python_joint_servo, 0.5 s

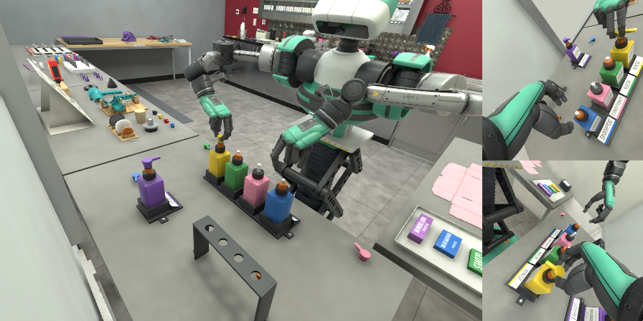R joints 96 66 -93 107 123 -66 -63, 431 -176 194, 2 4 -100, -9 100 3, 18, tips 15 30 124, 26 65 126, 5 62 125, -10 43 56, -22 42 51. L joints 116 63 -107 130 74 -56 43, 435 116 231, 0 0 -100, -86 51 0, 44, tips 16 -17 124, 24 -76 126, 6 -76 125, -10 -40 66, -21 -39 60. Torso joints 270. Base. Camera 901 392 561, -61 -59 -53, -73 68 8
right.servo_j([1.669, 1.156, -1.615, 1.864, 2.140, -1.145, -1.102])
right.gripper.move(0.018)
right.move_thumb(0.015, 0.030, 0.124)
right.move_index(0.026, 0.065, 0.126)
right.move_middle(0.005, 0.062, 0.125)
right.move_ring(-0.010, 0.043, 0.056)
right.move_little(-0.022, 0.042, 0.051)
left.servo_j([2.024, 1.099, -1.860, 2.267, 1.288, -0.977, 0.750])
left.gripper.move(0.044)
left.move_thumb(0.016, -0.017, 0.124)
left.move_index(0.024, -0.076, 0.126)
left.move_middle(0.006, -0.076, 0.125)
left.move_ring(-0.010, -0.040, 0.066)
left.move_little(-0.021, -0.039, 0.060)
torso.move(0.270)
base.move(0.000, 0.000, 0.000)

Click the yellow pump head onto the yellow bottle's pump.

right.servo_j([1.672, 1.157, -1.612, 1.865, 2.141, -1.148, -1.097])
right.gripper.move(0.024)
right.move_thumb(0.015, 0.027, 0.124)
right.move_index(0.026, 0.068, 0.126)
right.move_middle(0.004, 0.064, 0.125)
left.servo_j([1.948, 1.000, -1.884, 2.171, 1.045, -1.119, 1.185])
left.gripper.move(0.043)
left.move_thumb(0.015, -0.018, 0.124)
left.move_index(0.024, -0.077, 0.126)
